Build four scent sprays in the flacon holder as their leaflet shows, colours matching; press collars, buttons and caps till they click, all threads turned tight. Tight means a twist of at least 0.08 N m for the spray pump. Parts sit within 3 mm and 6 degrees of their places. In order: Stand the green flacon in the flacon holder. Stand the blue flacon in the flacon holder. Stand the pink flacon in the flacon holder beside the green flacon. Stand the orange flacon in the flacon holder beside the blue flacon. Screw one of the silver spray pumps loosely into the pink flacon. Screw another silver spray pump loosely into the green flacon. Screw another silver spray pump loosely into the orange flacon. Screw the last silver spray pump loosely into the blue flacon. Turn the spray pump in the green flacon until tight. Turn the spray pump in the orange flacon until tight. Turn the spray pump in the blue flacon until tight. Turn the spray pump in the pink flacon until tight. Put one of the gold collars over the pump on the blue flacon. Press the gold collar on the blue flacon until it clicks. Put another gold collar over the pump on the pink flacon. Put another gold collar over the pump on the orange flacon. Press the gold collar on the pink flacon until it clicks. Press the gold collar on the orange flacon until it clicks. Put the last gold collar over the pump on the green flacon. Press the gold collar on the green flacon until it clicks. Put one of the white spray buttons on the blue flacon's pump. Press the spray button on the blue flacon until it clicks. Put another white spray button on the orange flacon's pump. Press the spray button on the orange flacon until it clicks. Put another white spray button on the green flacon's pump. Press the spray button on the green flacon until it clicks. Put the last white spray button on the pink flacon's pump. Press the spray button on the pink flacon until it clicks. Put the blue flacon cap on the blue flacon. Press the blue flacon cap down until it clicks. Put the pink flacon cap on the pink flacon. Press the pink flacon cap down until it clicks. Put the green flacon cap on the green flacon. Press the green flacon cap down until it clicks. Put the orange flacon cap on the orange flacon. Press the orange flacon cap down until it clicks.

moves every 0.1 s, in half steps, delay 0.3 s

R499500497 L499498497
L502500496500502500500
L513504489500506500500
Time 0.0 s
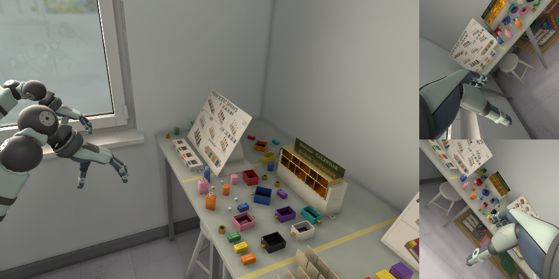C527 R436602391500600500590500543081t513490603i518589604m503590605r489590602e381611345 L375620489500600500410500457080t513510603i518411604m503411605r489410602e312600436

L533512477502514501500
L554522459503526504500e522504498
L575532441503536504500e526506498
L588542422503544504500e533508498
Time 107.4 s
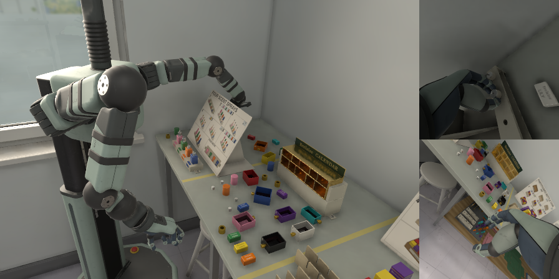C527 R472653388500600500592500538048t513509605i520569605m506570605r492533555e457542383 L526660614500600500564500423016t512475605i520447606m505446605r492466555e504568552

L497456499t502485495i499509497
L497436499t502485495i499511497m500506498
L496426499r500500498
L496430499t502491497i498509497m500503499r500500498
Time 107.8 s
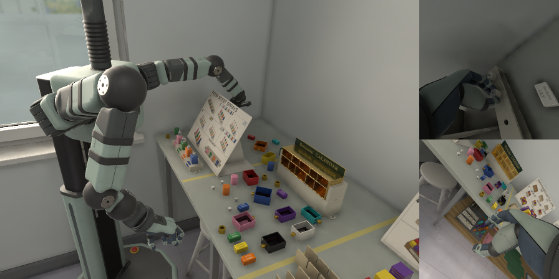C527 R472653388500600500592500538048t513509605i520569605m506570605r492533555e457542383 L527658614500600500564500423012t512472604i520446605m505448604r492466553e504564552

L499442498498504501500i498508497m499503499r500500498
L510458486490518503500r500500498
L523470474481532506500r500500498
L534470462475548508500
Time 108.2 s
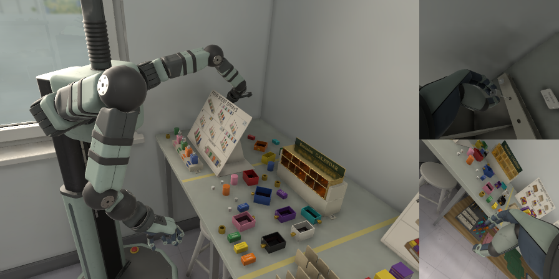C527 R472653388500600500592500538048t513509605i520569605m506570605r492533555e457542383 L526644614500600500564500423011t512472604i520447605m506449604r492466551e503553551

L536464455471558509500m500502500r500499498
L533456452471562507500
L529452453471564507500
L525448452473568506500
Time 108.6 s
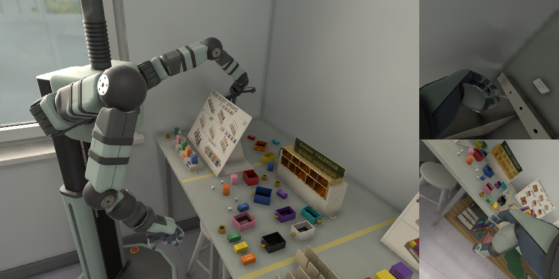C527 R472653388500600500592500538048t513509605i520569605m506570605r492533555e457542383 L532637608494599486542490410011t512473604i520448605m505449604r492466549e501546549

L519444454475568506500r500499499
L514440458476568505500
L510440459480568504500
L506438460482570503500
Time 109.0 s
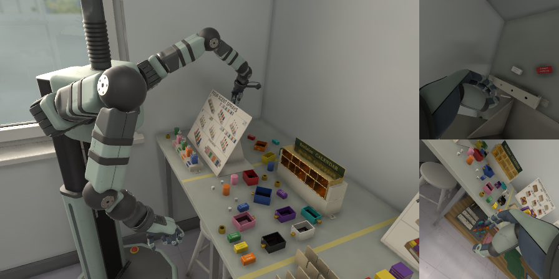C527 R472653388500600500592500538048t513509605i520569605m506570605r492533555e457542383 L538627598478594473497472404011t512473604i520447605m505449605r492465548e497535546

L501434462484570501500
L493434464485570500500
L490434468487572500500
L484436469489572499500
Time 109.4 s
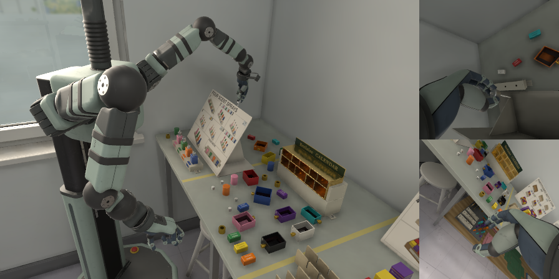C527 R472653388500600500592500538048t513509605i520569605m506570605r492533555e457542383 L540615590462589475453458422011t512472604i520447605m505449605r492464547e491526543

L480440471491570499500e469466482
L475448472494570500500
L466456473494572500500
L463466474494572502500
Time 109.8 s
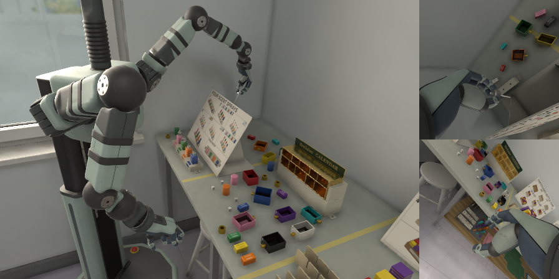C527 R472653388500600500592500538048t513509605i520569605m506570605r492533555e457542383 L538601583453588490421453460011t512472604i520447605m505449605r492464547e484517540

L457474476494572502500
L455484476495572504500
L452492475493572504500
L449502472491572505500
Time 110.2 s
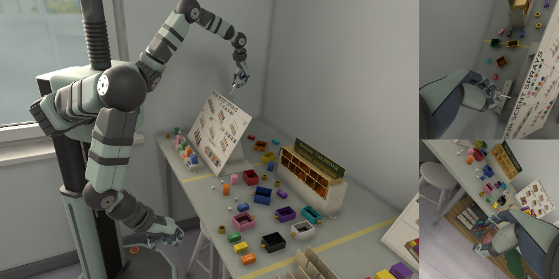C527 R472653388500600500592500538048t513509605i520569605m506570605r492533555e457542383 L532593579453587512412452506011t512472604i520447605m505449605r492464547e477511537

L447512472492572507500
L443522472490572507500
L440532468488570510500
L434540464487568510500
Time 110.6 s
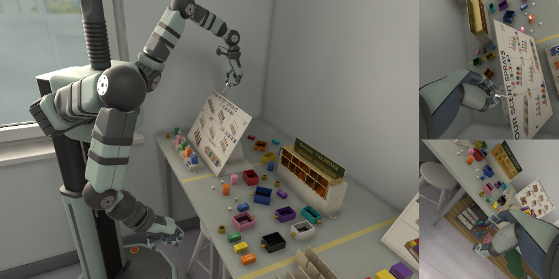C527 R472653388500600500592500538048t513509605i520569605m506570605r492533555e457542383 L522592574462587530429451552011t512472604i520447605m505449605r492464547e474509534

L429546461483568512500
L426548456478568511500
L425546454473568508500
L424542450470566505500
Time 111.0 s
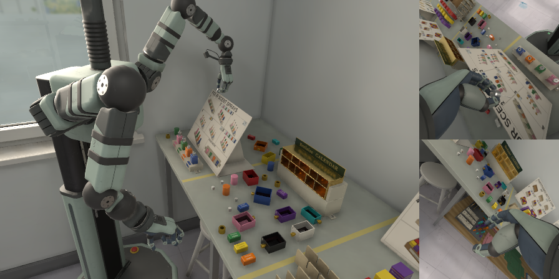C527 R472653388500600500592500538048t513509605i520569605m506570605r492533555e457542383 L510600567474588539468454583011t512472604i520447605m505449605r492464547e477509529

L423538447467564502500t502489497i498509497m501503498
L425532442464562499500t502488496
L429526440461558497500m500504498
L442520447465548494500t502489497m500503499
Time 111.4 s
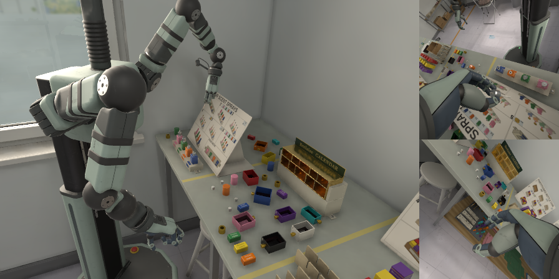C527 R472653388500600500592500538048t513509605i520569605m506570605r492533555e457542383 L495610557486594531514471595011t512472604i520447605m505449605r492464547e481512525

L453516456471536494500t502490497m500502499
L467518468479524494500
L478526477486516496500
L488542489493508498500
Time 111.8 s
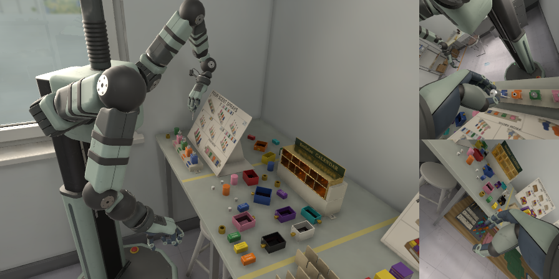C527 R472653388500600500592500538048t513509605i520569605m506570605r492533555e457542383 L482615544497600509549494587012t512473604i520447605m505449604r492464547e484514522

L495560497
L498578501
L499588503
L499574503t502488496m500503499
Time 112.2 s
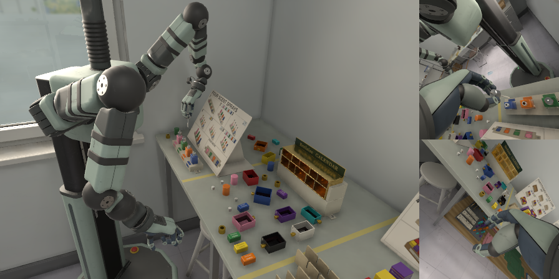C527 R472653388500600500592500538048t513509605i520569605m506570605r492533555e457542383 L478622540500600500557500582012t513473604i520447605m505449604r492464547e491520525

L498552501t502486496i499510497m500504499
L497526499t502488496i499509497m500503499
L496508499t502490497m500502499
hold
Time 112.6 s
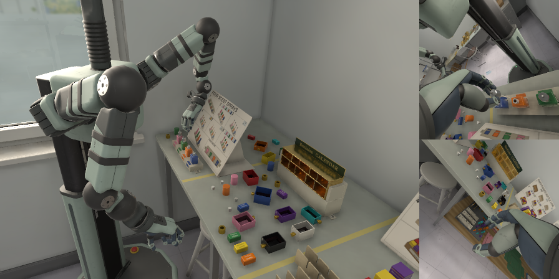C527 R473653388500600500592500538048t513509605i520569605m506570605r492533555e457542383 L479639540499600500557500582012t513473604i520447605m505449604r492464547e499532531

hold
hold
hold
hold
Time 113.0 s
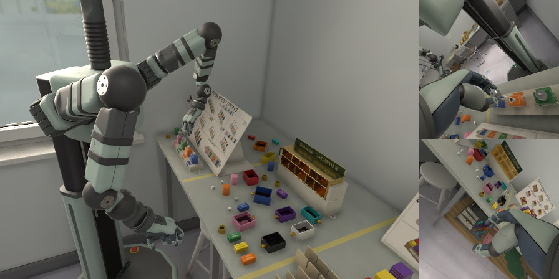C527 R472653388500600500592500538048t513509605i520569605m506570605r492533555e457542383 L479641540500600500557500582011t513473604i520448605m505449604r492464547e500533532

hold
L498500501
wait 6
L497502503496500493500
L497506505493500490500
L499516504493500492500
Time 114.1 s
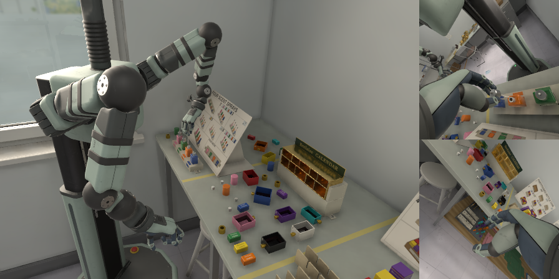C527 R472653388500600500592500538048t513509605i520569605m506570605r492533555e457542383 L479641540500600500557500582011t513473604i520448605m505449604r492464547e500533532

L499526503e514528510
L498536501e518536509
L499542498
L497540499
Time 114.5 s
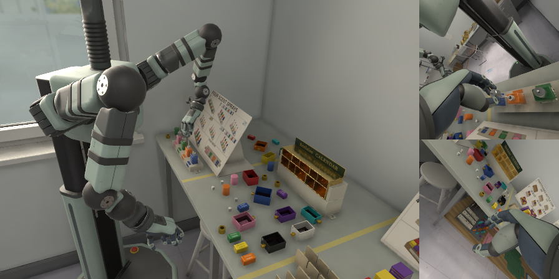C527 R472653388500600500592500538048t513509605i520569605m506570605r492533555e457542383 L479645541505600496557500582011t513473604i520448605m505449604r492464547e501537536

L498534501
L498520501
hold
L497500499
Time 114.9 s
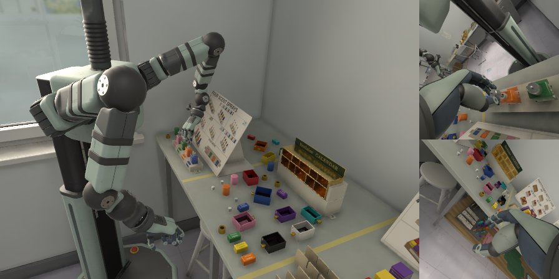C527 R472653388500600500592500538048t513509605i520569605m506570605r492533555e457542383 L479653541505600496557500582011t513473604i520448605m505449604r492464547e504544539

hold
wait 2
L497510499
L497520499
hold
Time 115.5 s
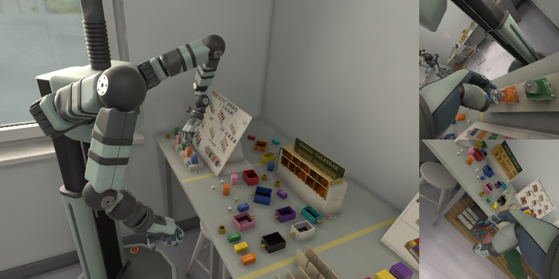C527 R472653388500600500592500538048t513509605i520569605m506570605r492533555e457542383 L479654541505600496557500582011t513473604i520448605m505449604r492464547e504545540

L497504499
Lt503488496i498509497m500502500
Lt503486496i498510497m500503500
Lt502489497i498508498m500502500
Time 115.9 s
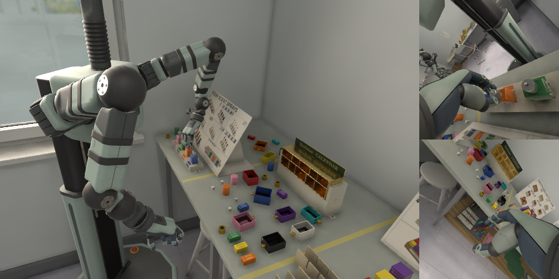C527 R472653388500600500592500538048t513509605i520569605m506570605r492533555e457542383 L479657541505600496557500582011t513473604i520448605m505449604r492464547e505548540

Lt501496499i500503499m500501499
L498498501t500501500i500499500m500500499
Lm500499500
L497496499i500499500m500499500
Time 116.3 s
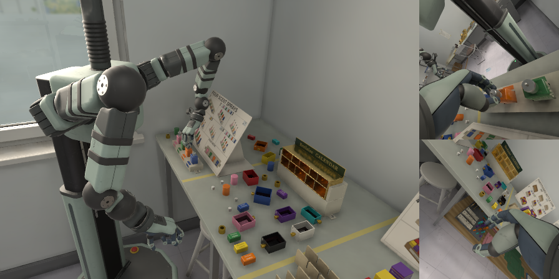C527 R472653388500600500592500538048t513509605i520569605m506570605r492533555e457542383 L479657540505600496557500582012t513473604i520448605m505449604r492464547e505548540

L497482499t500501500i500499500m500498500
L497464499t500503500i500497500m500496500
L497438499t500507500i500494500m500493501r500501502
L498416501t500506500r500502505
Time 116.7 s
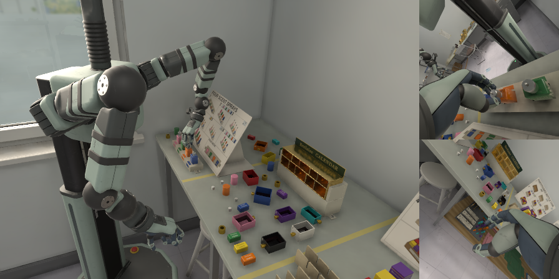C527 R472653388500600500592500538048t513509605i520569605m506570605r492533555e457542383 L479655540505600496557500582015t513475604i520446605m505448604r492464547e504546540

L498406501r500502505
L497410499m500498500r500501505
L497426499r500500504
L498448501m500499500
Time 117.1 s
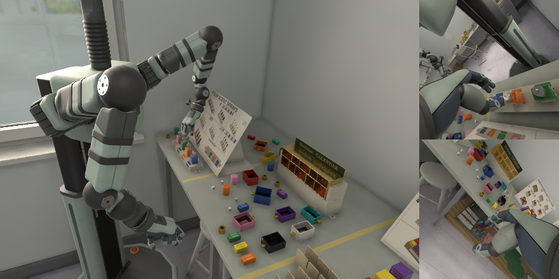C527 R472653388500600500592500538048t513509605i520569605m506570605r492533555e457542383 L479642541505600496557500582027t512481604i520441605m505441605r492466550e501537536

L498472501r500500502
hold
L498500501
hold
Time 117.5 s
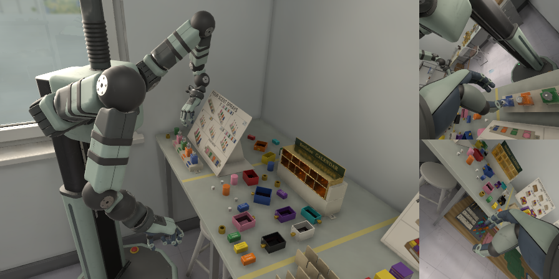C527 R472653388500600500592500538048t513509605i520569605m506570605r492533555e457542383 L479628540505600496557500582029t512482604i520440605m505440605r492466555e493523529

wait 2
L498500501
L500498506503498501500
L505498515508494504500
L512494526515488508500
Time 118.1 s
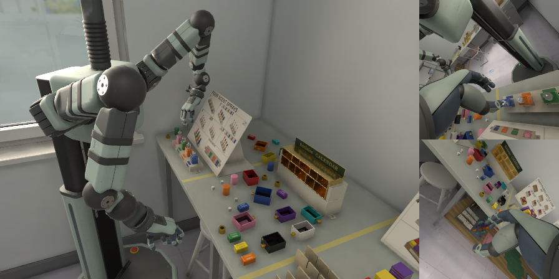C527 R472653388500600500592500538048t513509605i520569605m506570605r492533555e457542384 L479628540505600496557500582029t512482604i520440605m505440605r492466555e493523529

L517492535520480511500
L521488542527474513500
L528484550531468513500
L537478558536462514500
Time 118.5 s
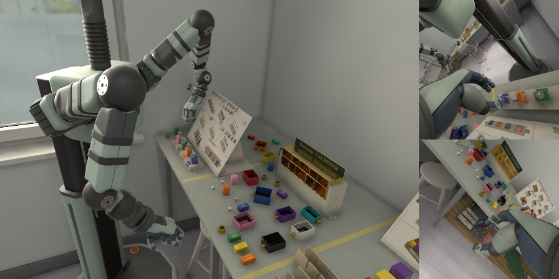C527 R472653388500600500592500538048t513509605i520569605m506570605r492533555e457542383 L481627546500600506550495586029t512482604i520440605m505440605r492466555e492523529

L540472563540456513500
L545466565541450510500
L549458564544442507500
L553450563545438503500
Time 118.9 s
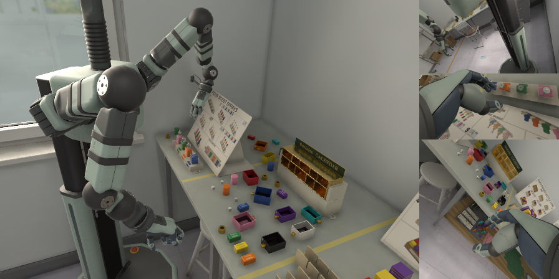C527 R472653388500600500592500538048t513509605i520569605m506570605r492533555e457542383 L488623558485595528527476593029t512482604i520440605m505440605r492466555e491521528

L556444560544434499500
L556440554542432495500
L557436549541430491500
L556432545538430486500
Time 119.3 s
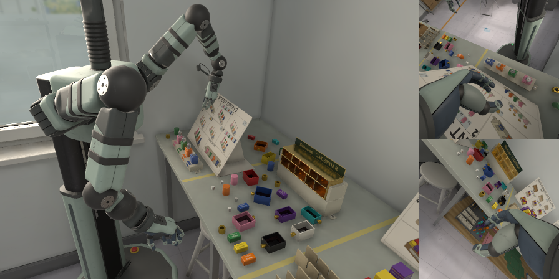C527 R472653388500600500592500538048t513509605i520569605m506570605r492533555e457542383 L499613572465582546488448585029t512482604i520440605m505440605r492466555e487517528

L554430540533432484500e487488500
L550432533528434481500e491492497
L544436526525440480500e491492497
L539440524521446479500e489492497
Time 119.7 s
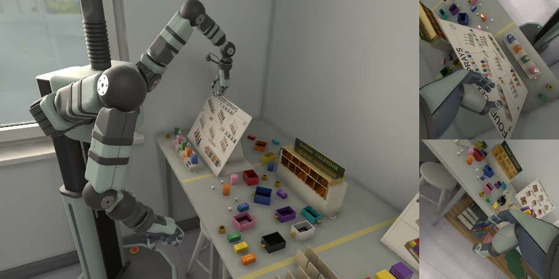C527 R472653388500600500592500538048t513509605i520569605m506570605r492533555e457542383 L511599582448573544448432551029t512482604i520440605m505440605r492466555e483514528

L533446517517454480500e491494499
L526456515512462484500e494494500
L518466509508470487500e496496499
L511476507506480492500
